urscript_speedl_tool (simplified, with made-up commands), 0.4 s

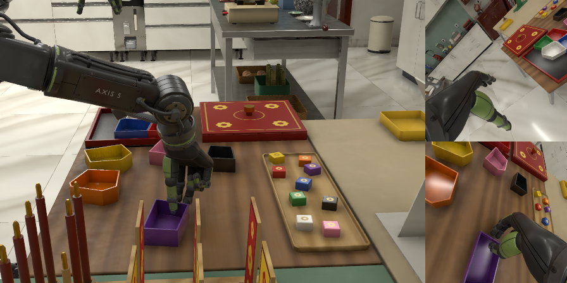R -69 466 861, -10 96 -26, 33 28 90, 16, tips 15 31 124, 24 62 125, 6 62 125, -10 40 66, -21 39 60. L -356 220 1664, 0 100 1, -100 0 4, 96, tips 15 12 123, 21 -106 124, 4 -106 125, -13 -107 122, -28 -104 102. Base. Camera 495, 0 37 93, 100 1 0

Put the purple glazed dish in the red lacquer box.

right: speedl(in_tool([0.000, 0.001, 0.002, 0.00, 0.00, 0.00]), a=5)
right: rq_move(236)
right: set_thumb([0.000, 0.013, 0.000])
right: set_index([-0.001, -0.014, 0.001])
right: set_middle([0.000, -0.013, 0.000])
right: set_ring([0.000, 0.000, 0.000])
right: set_little([0.000, 0.000, 0.000])
left: speedl(in_tool([0.000, 0.000, 0.000, 0.00, 0.00, 0.00]), a=5)
left: rq_move(0)
left: set_thumb([0.000, 0.000, 0.000])
left: set_index([0.000, 0.000, 0.000])
left: set_middle([0.000, 0.000, 0.000])
left: set_ring([0.000, 0.000, 0.000])
left: set_little([0.000, 0.000, 0.000])
set_base([0.000, 0.000, 0.000])
